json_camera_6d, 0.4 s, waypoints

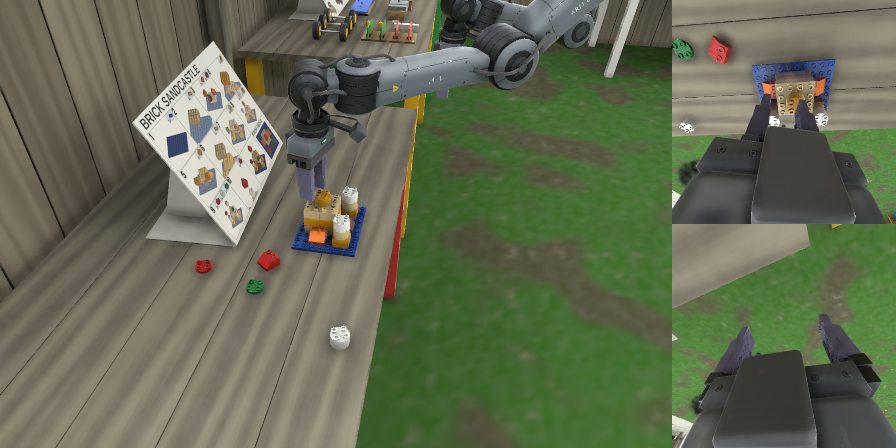R 301 -374 1366, 0 79 62, 37 -58 73, 94. L -45 -71 976, 0 79 62, 44 -56 71, 36. Base. Camera 660, 0 -79 -62
{"right": {"position": [0.301, -0.374, 1.366], "rotation": [-0.928, -0.229, 0.293, 0.372, -0.575, 0.728], "gripper": 0.094}, "left": {"position": [-0.045, -0.071, 0.976], "rotation": [-0.898, -0.273, 0.344, 0.440, -0.556, 0.706], "gripper": 0.036}, "base": [0.000, 0.000, 0.000]}

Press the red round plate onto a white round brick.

{"right": {"position": [0.298, -0.373, 1.365], "rotation": [-0.928, -0.230, 0.293, 0.372, -0.574, 0.729], "gripper": 0.094}, "left": {"position": [-0.048, -0.071, 0.973], "rotation": [-0.898, -0.274, 0.344, 0.440, -0.555, 0.707], "gripper": 0.036}, "base": [0.046, 0.085, 0.000]}
